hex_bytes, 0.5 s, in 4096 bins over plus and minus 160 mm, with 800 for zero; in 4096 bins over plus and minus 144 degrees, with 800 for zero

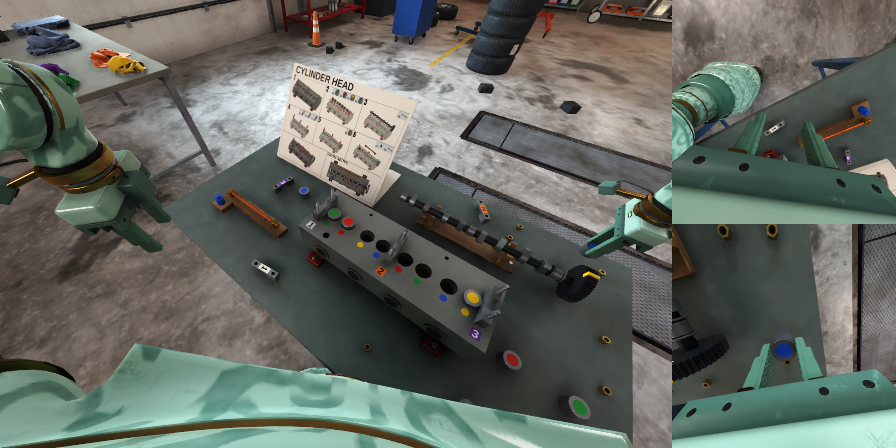R 624 465 275, 0 100 0, 63 0 78, 32. L -305 313 217, 1 100 0, -19 0 98, 51. Base. Camera 529, 0 80 59, 100 0 0

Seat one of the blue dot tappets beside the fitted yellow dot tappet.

800800800800800800FFF8008008008008008008A6802822758
